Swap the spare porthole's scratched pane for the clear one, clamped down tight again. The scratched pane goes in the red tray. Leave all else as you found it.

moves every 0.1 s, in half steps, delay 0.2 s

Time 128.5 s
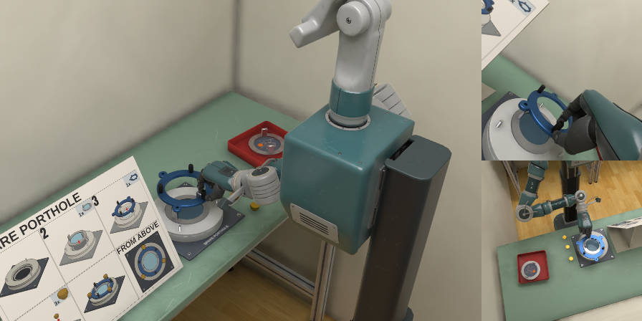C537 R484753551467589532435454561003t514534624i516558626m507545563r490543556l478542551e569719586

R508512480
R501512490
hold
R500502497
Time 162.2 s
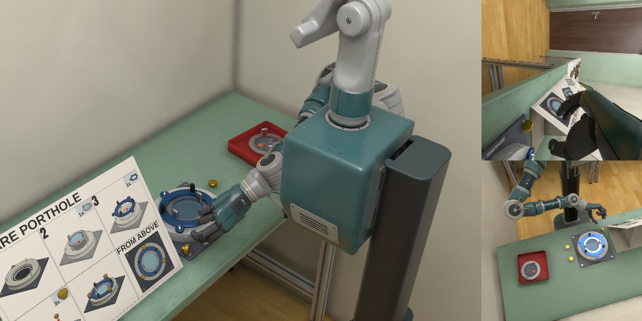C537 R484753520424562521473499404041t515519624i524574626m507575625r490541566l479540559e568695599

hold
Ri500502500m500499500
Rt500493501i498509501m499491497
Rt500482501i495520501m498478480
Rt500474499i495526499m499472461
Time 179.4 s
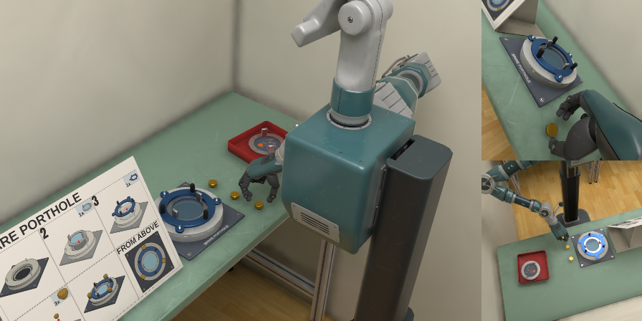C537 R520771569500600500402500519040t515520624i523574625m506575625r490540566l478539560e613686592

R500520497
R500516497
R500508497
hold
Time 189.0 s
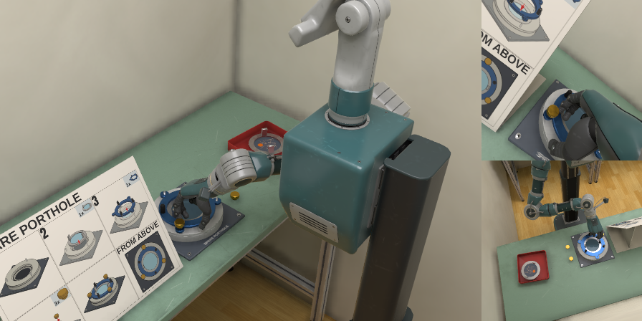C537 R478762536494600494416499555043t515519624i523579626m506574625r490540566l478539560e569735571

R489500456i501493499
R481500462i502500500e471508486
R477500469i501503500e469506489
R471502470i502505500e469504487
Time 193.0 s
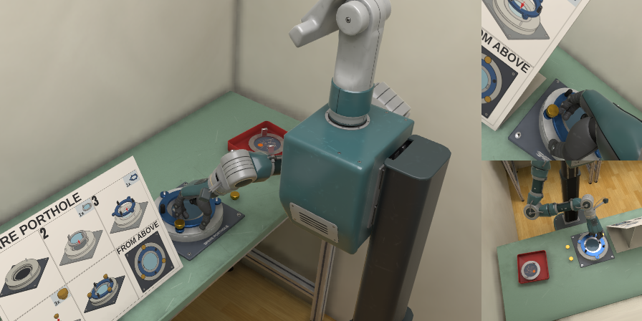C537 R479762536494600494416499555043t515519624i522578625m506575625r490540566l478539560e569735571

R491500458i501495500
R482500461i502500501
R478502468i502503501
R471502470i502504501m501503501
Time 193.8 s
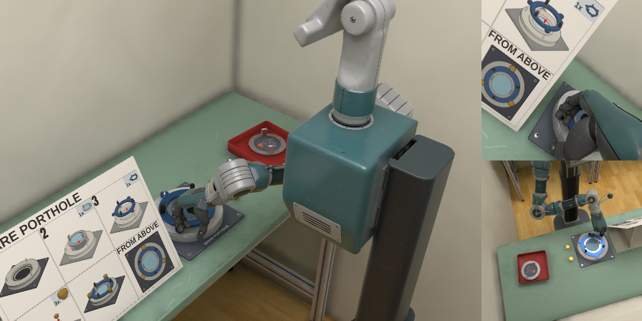C537 R474762525494600494416498555034t515519624i524571625m505565622r490540566l478539560e560739563

R495502526m502510502
R503498525m500504501e510488521
R509498525m499499500
R503500523m499496499
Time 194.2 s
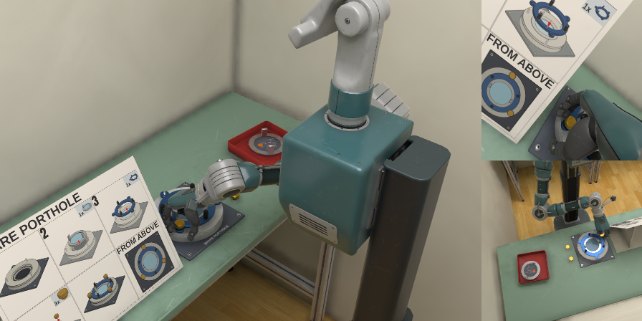C537 R471763529495600493416499554044t515519624i524574625m509582627r490540566l478539560e561737566

R488502519m499494499
R482502513m499495499
Rm499496499
hold
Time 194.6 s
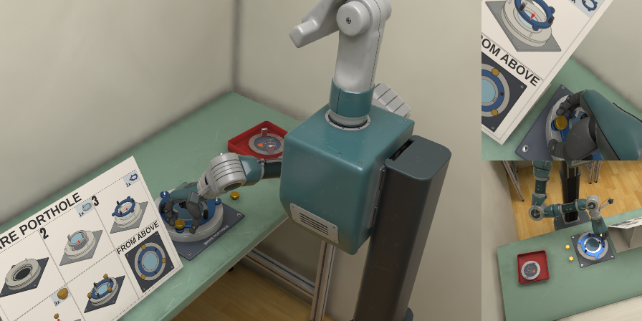C537 R471763534495600493416499554043t515519624i524575625m508579626r490540566l478539560e562736568

hold
R511498491
R521496490
R524496498
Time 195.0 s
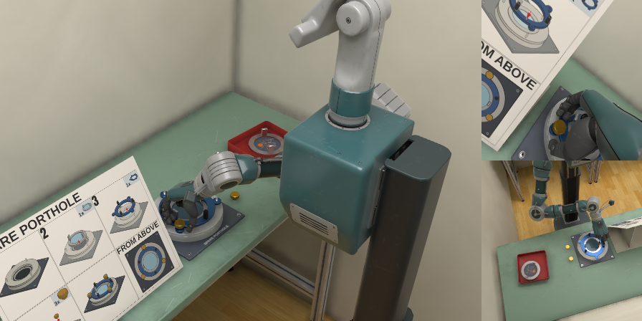C537 R469763535495600493416499554041t515519624i524574625m507575625r490540566l478539560e562736568

R524500509
R526502514
R527500509501502499500i498494499
R525500499i498492499
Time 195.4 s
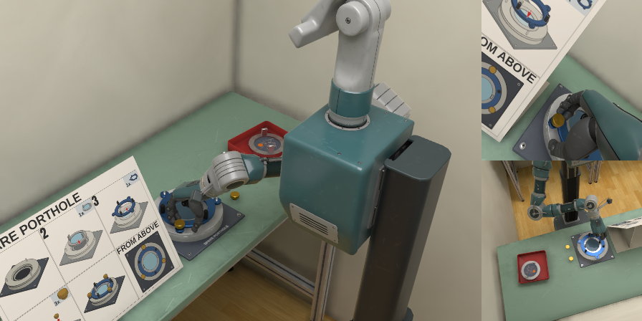C537 R473762535494600493416499554043t515519624i525579626m507575625r490540566l478539560e565736569

R521502487500500500500i499490499
R515502476i499490499
R506500467i500490499e494504494
R496500460i501491499
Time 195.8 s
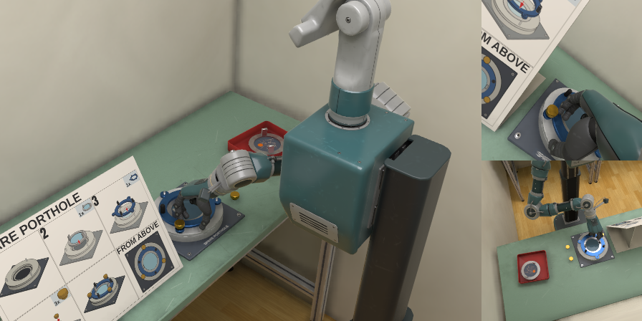C537 R478763536494600494417498555043t515519624i523578625m507574625r490540566l478539560e570736570

R486500456i501495500
R478502462i502502501
R474502469i502505501
R468502472i502506501m501506502
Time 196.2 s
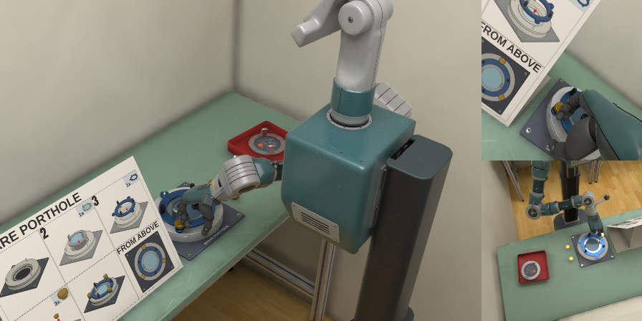C537 R478762530494600494417498556035t515519624i522566624m505571624r490540566l478539560e566737567

R466504481i501505501m502511504
R470508499i500504500m502514505
R478508512m502516505
R489506523m502516504
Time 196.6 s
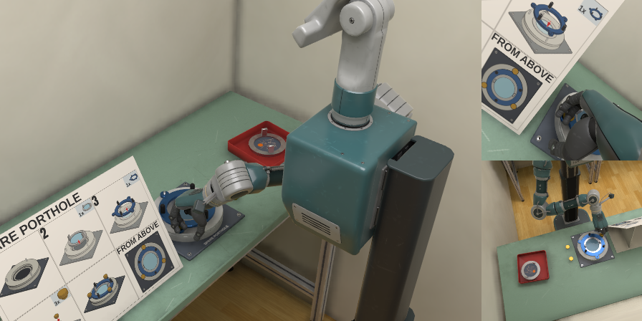C537 R473762525494600494416498555035t515519624i524573625m506565622r490540566l478539560e560738564

R498502528m500512502
R506500528m499505501
R512498525m499500500
R516500524m499493498
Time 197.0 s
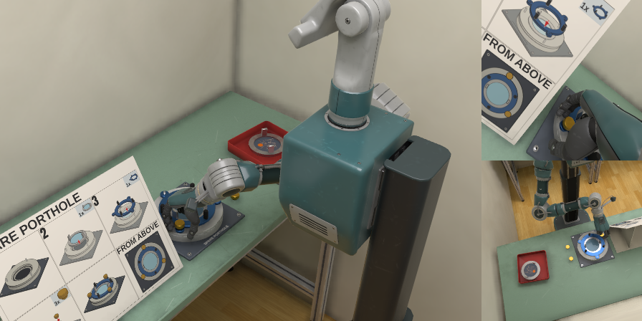C537 R471763530494600494416499555045t515519624i524574625m508583627r490540566l478539560e561737566

R520500522m499492498e526488522
R524500518i499496500m499494499
R526500511i498494500m500497500
R520496505i498492500
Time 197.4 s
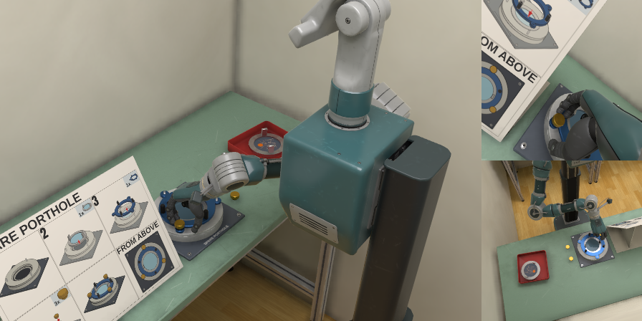C537 R474763535494600494416498555045t515519624i525580625m506576625r490540566l478539560e566735570

R511488503i498490499
R503482497i499492499
R497482494
R483490492i501501500
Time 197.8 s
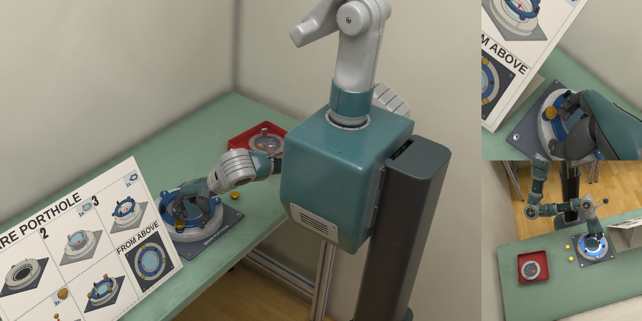C537 R477761537494600493416499555040t515519624i523572625m506575626r490540566l478539560e568735571

R470498491i501503501
R462504488i501504501
R464506488i500502500
R477512492
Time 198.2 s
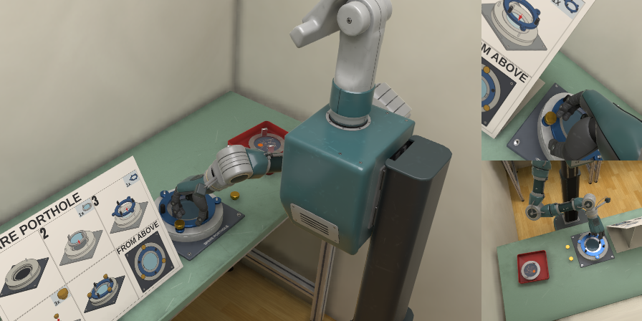C537 R474759536494600494416499555040t515519624i523572625m506575626r490540566l478539560e565735570

R491518497
R500516497
hold
R500500497
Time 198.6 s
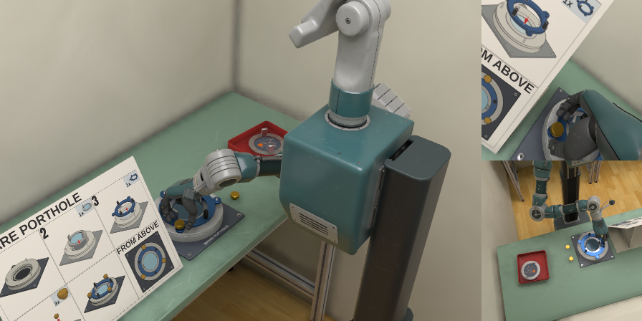C537 R469762535495600493416499555040t515519624i523574625m506575626r490540566l478539560e561736568

hold
R500496497
R500482497
R501464501500498500500e488488513
R506454517501492499500e496476530
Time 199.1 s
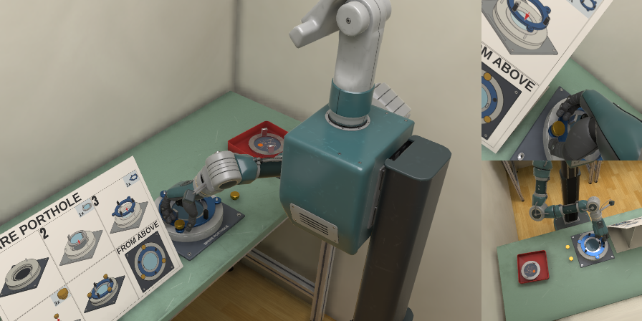C537 R469762535494600493416499555040t515519624i523574625m506575626r490540566l478539560e561736568

R515456539503486497500
R525470566504482498500
R533488587504482498500
R536496601504480498500
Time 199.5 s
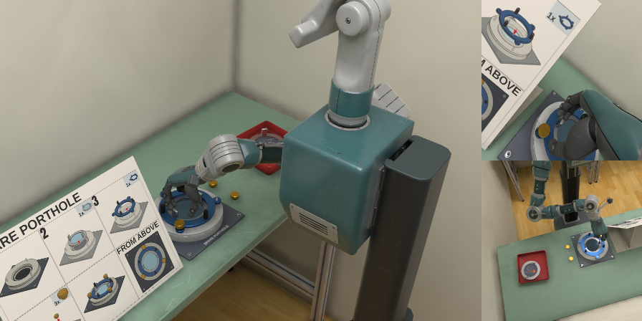C537 R471754541496600494413499549040t515519624i523574625m506575626r490540566l478539560e561732573

R536498604504480498500
R536498601504480498500
R536498598503480497500e572436541
R535498597504482498500e564434537
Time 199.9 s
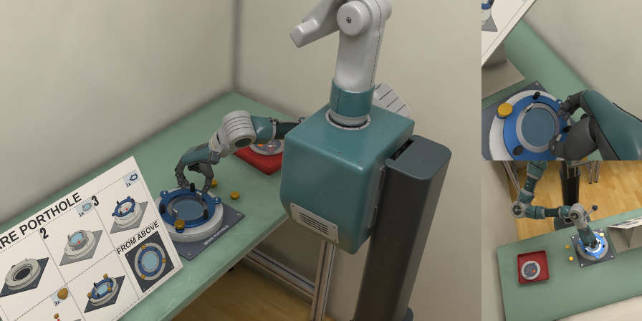C537 R479753564498600497406499535040t515519624i523574625m506575626r490540566l478539560e580719586

R533498595504482498500e557440527
R531506586504484498500
R527512573504486498500
R518534545501490499500
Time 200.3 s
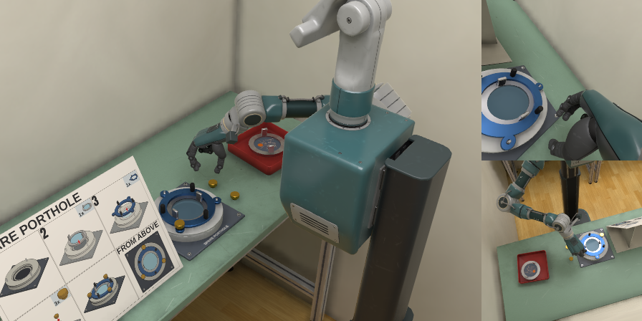C537 R485754584499600499402500522040t515519624i523574625m506575626r490540566l478539560e591708592

R509548522
R502554504
R501546499
R501536496
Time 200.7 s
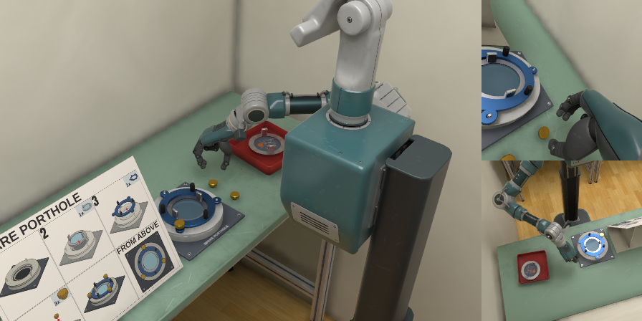C537 R488762591500600499402500518040t515519624i523574625m506575626r490540566l478539560e594707592

R501526496
R500514497
hold
hold
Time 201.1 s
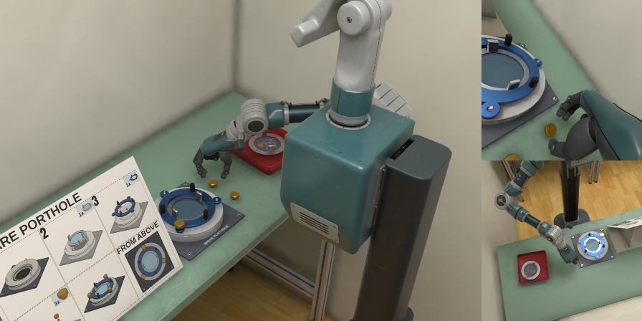C537 R488768591500600500402500518040t515519624i523574625m506575626r490540566l478539560e594710590

hold
R498510496503500500500
R497520494
R498526496
R500524497
R500520497
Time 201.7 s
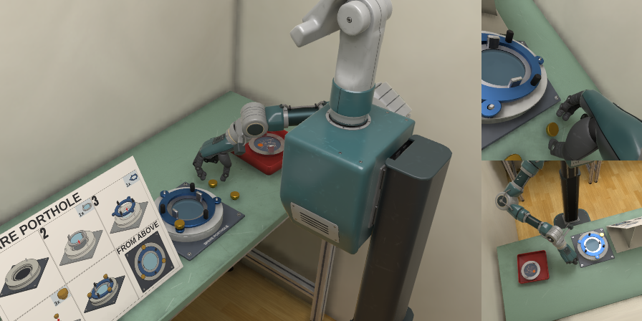C537 R487771591500600501402500518040t515519624i523574625m506575626r490540566l478539560e593711590

R500516497
hold
hold
hold
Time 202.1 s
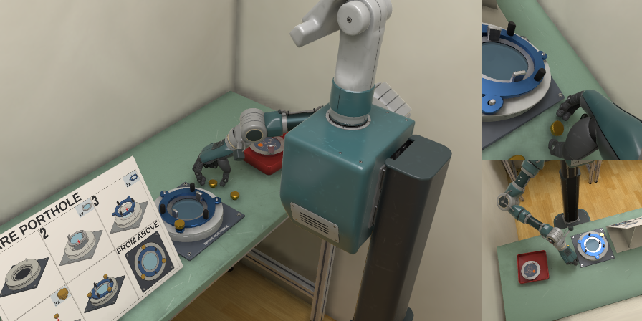C537 R487775591500600501402500518040t515519624i523574625m506575626r490540566l478539560e593713589

Rt500502500i500498500m500497500
Rt500504500i500495500m500495500
Rt500504500m500495500
Rt500504500i500495500m500494500
Rt499503500i500495500m500494500
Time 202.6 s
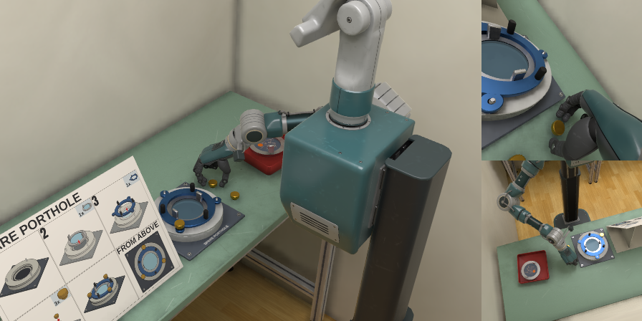C537 R487775591500600501402500518033t516522624i523570625m506570626r490540566l478539560e593713589

Rt499503500i500495500m500494500
Rt500503500i500495500m500494500
Rt500504500i500495500m500494500
Rt500504500i500495500m500494500
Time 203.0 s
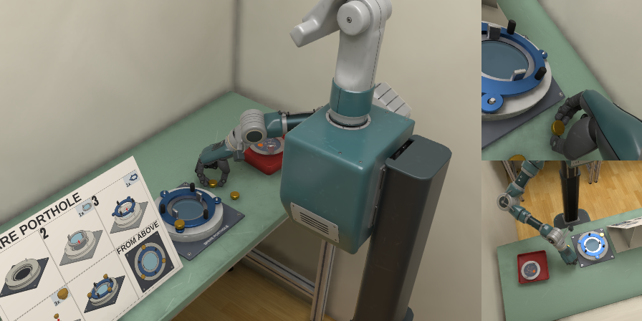C537 R487775591500600501402500518023t515526624i523564625m506563626r490540566l478539560e593713589

Rt500502500i500499500m500498499
Rt501508498i500497499m500497498r500501498l501500498
Rt501513497i499495498m499495497r500500497l501500497
R501498496500498500500t501510497i499496498m499496497r500500497
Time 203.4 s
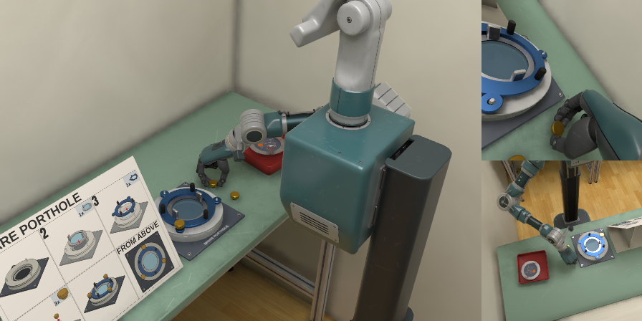C537 R487775591500600501402500518021t515525625i524562626m507560626r490540566l478539560e593713589

R500484497500496500500t501511498i499494499m500494498r500500497l501500497
R500466497500494500500i499493498r500500497
R500442497500490500500r500500497l500500498
R500426494500484500500t501512497r500500497l500500498
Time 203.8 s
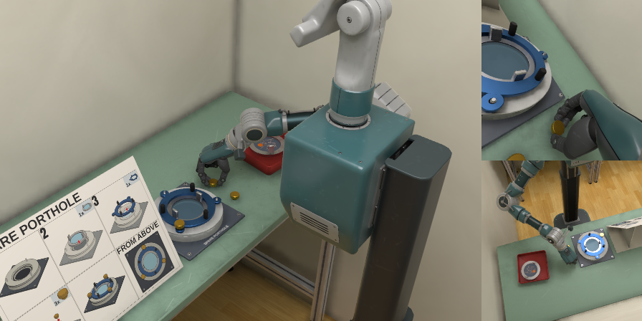C537 R487772591500600501401500515019t515527624i524562626m507560625r490540561l479539556e593711590

R494414492500474500500t501513497l500500498
R486414486501462499500r500501498l500501498
R471440478501448499500t501514496i499493498m499494497r500501498l500501498
R460472467499436499500t502516496m499493497
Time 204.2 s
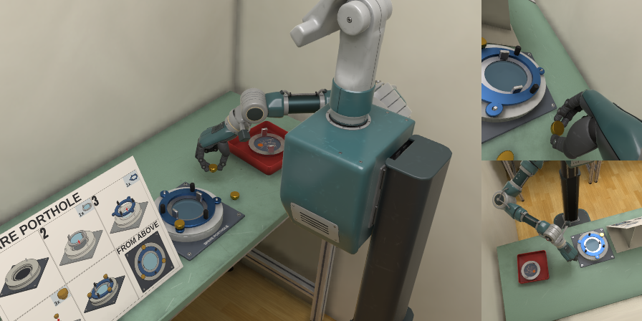C537 R486756590500600501400500498019t515527625i524561625m507559626r491540558l479540553e592704594

R454494464499430499500i499492498r499501499l500501499
R451498464500428500500
R453500463500426500500r499501499l500501499
R454500461500426500500
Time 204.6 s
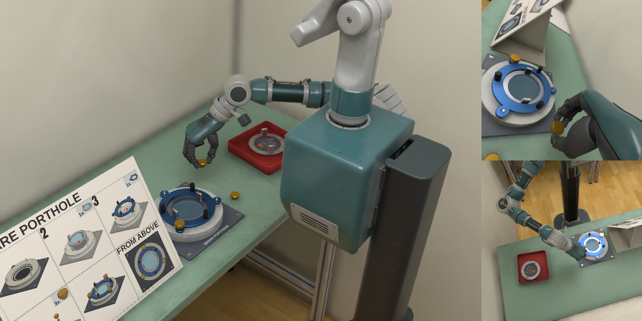C537 R479753585500600501409501458018t515528624i524562626m506559625r490541557l478541552e583704595

R454498464500428500500
R454498464501428499500r500502499
R454498464501428499500
R453500463500428500500
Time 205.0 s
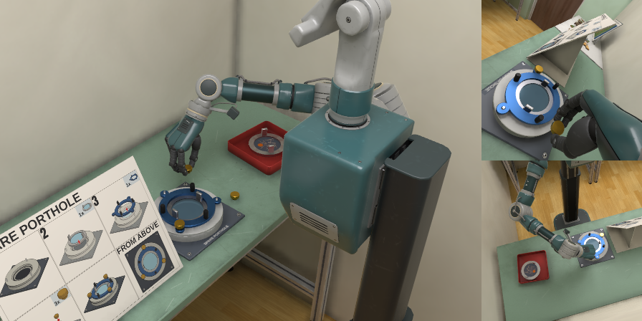C537 R469753578500600500442500419018t515528624i524562626m506559625r490542556l478542551e564707593

R454502464500428500500
R457504464501432501500
R468516472503450500500
R481528482501468499500
